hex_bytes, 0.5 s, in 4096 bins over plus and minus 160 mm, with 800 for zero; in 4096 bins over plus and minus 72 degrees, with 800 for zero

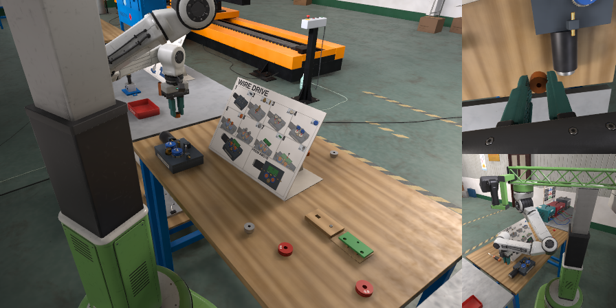R -213 564 1234, 0 100 0, -81 0 -58, 23. Base. Camera 695, 0 52 85, 100 0 0

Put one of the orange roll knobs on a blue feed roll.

85B8A983C8057FD72FFEA800800800
